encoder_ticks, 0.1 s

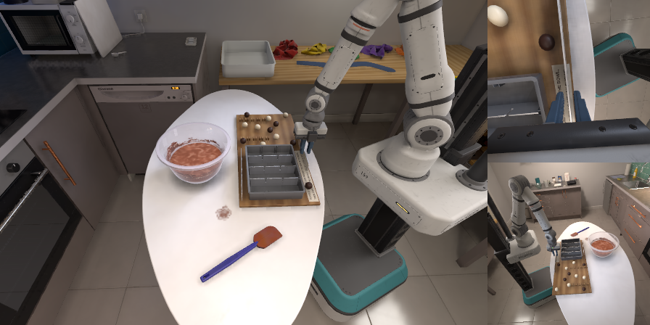R joints 50 23 141 -1 16 65, 272 -250 58, 0 0 -100, -91 41 0, 16. Torso joints 532. Base. Camera 818 307 688, -32 -65 -69, -90 44 1
2612,2307,3655,2039,2231,2791,16,532,0,0,2048

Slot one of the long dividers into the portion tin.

2612,2329,3656,2038,2206,2793,16,532,0,0,2048
